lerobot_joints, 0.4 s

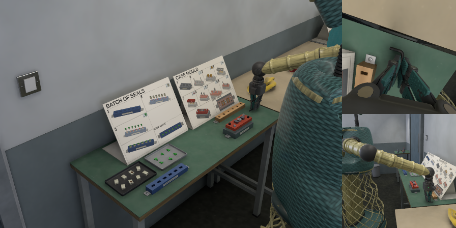R joints 90 46 66 83 93 67 105, 831 -341 24, 0 0 -100, -93 -37 0, 6. Torso joints 710. Base. Camera -655 904 1058, 78 -37 -50, -43 -90 0
{"j1.pos": 90.4, "j2.pos": 46.1, "j3.pos": 66.0, "j4.pos": 83.3, "j5.pos": 93.0, "j6.pos": 66.8, "j7.pos": 105.1, "grip.pos": 5, "t1.pos": 709.9, "forward.pos": 0.0, "left.pos": 0.0, "turn_left.pos": 0.0}

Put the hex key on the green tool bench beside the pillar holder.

{"j1.pos": 89.5, "j2.pos": 46.0, "j3.pos": 66.5, "j4.pos": 82.8, "j5.pos": 92.6, "j6.pos": 66.6, "j7.pos": 104.9, "grip.pos": 0, "t1.pos": 708.0, "forward.pos": 0.0, "left.pos": 0.0, "turn_left.pos": 0.0}
